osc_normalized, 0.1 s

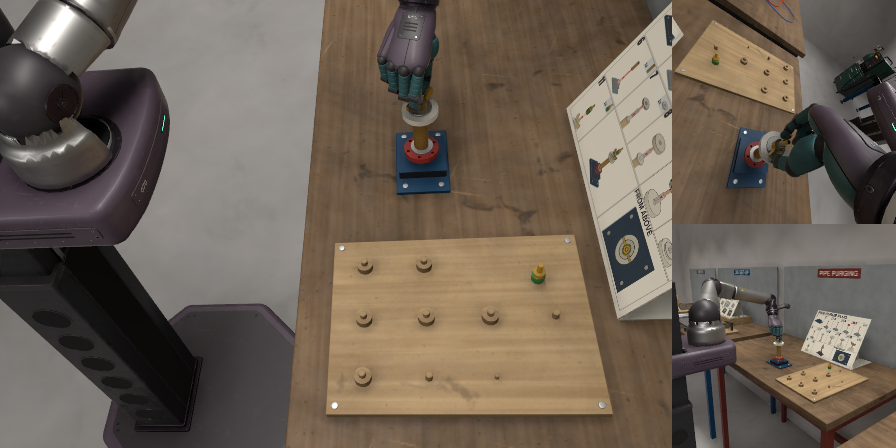R 530 186 1004, 2 0 -100, -34 -94 -1, 15, tips 15 25 125, 15 68 125, 7 44 74, -10 40 66, -21 39 60. Base. Camera 519 -558 1689, -13 59 -80, 99 5 -13

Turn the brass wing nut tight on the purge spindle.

[0.000, 0.000, 0.000, 0.000, 0.004, -0.330, 0.72, 0.000, 0.000, 0.000, -0.004, -0.004, 0.007, 0.000, 0.000, 0.000, 0.000, 0.000, 0.000, 0.000, 0.000, 0.000, 0.000, 0.000, 0.000]
